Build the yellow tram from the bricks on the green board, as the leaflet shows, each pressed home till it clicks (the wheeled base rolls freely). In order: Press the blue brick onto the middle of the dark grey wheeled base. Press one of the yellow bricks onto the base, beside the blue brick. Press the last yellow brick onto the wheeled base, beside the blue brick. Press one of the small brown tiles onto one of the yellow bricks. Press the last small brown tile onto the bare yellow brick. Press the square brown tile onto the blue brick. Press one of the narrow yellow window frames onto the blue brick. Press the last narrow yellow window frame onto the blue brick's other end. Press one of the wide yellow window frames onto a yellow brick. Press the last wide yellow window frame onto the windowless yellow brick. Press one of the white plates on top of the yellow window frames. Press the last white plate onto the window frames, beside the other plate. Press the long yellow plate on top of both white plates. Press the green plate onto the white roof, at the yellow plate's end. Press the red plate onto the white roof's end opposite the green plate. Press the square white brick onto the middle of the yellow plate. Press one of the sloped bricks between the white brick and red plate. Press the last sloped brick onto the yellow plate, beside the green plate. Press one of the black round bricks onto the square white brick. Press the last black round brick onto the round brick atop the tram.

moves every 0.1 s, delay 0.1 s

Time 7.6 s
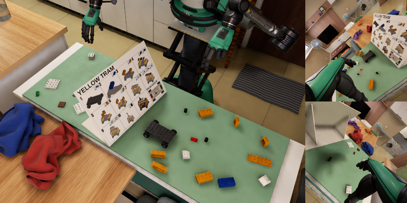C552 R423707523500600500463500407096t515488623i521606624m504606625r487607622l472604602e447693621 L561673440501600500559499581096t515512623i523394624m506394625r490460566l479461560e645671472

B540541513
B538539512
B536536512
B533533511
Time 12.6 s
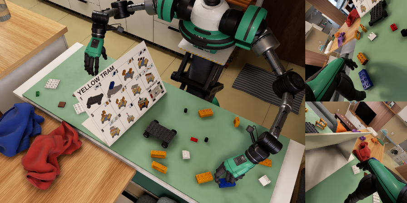C552 R435707471500600500470500405096t515488623i521606624m504606625r487607622l472604602e452693571 L572739345503597475599500511075t515498624i524408626m506408625r490460566l478461559e639694428

L500517500
L500514501
L500510501
L500505500
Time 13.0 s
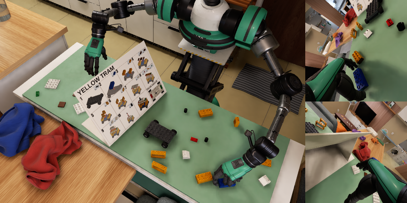C552 R435707471500600500470500405096t515488623i521606624m504606625r487607622l472604602e452693571 L572745346502597475599500511075t515498624i524408626m506408625r490460566l478461559e638696428

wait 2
Lt500496500i500502500m500503500
Lt500494500i500504500m500505500
L500500500t500494500i500504500m500505500
Lt500494500i500504500m500505500
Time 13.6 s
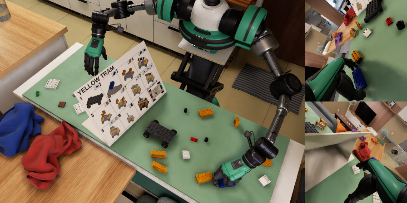C552 R435707471500600500470500405096t515488623i521606624m504606625r487607622l472604602e452693571 L572746345502597475599500511068t515494624i524411626m506411625r490460566l478461559e638696428

Lt500495500i500504500m500505500
Lt500495500i500504500m500505500
Lt499500500i500504500m501500500
Lt500493500i500502500m500503500r500500499
Lt501479498i499508499m500509498r500500497l501500498
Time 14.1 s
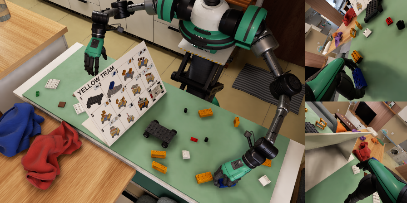C552 R435707471500600500470500405096t515488623i521606624m504606625r487607622l472604602e452693571 L572746345502597475599500511061t515492624i524415626m507415625r490460566l478461559e638696428

Lt503466494i499514499m499516497
Lt503464492i499517498m499518496r500500497l501499497
Lt503464492i499518498m499519496r500500497
Li499519498r500500497l501500498
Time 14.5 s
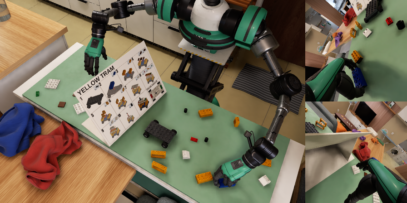C552 R435707471500600500470500405096t515488623i521606624m504606625r487607622l472604602e452693571 L572746345502597475599500511058t515488624i524415625m506416625r490460563l479460556e638696428

Lm500519496r500500497l500500498
Lr500500497l500500498
L501498500
L501496500i498518498r500499497l500499498
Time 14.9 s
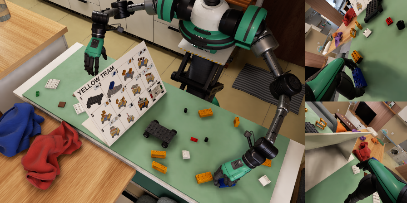C552 R435707471500600500470500405096t515488623i521606624m504606625r487607622l472604602e452693571 L572746345503597475599500511058t516488624i524416625m507416625r490460559l479460554e638696428

L500492500
L500490501
L500489501r499499499l500499498
L500490500
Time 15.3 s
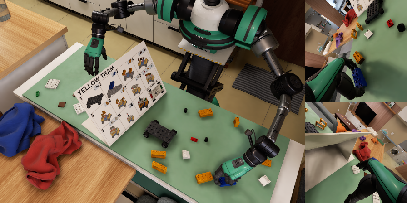C552 R435707471500600500470500405096t515488623i521606624m504606625r487607622l472604602e452693571 L572742346503597475599500511058t516488624i523416625m506416625r490459557l478459552e639695428

L500493500
Li499518498r500499499
hold
L500500500
L499499501
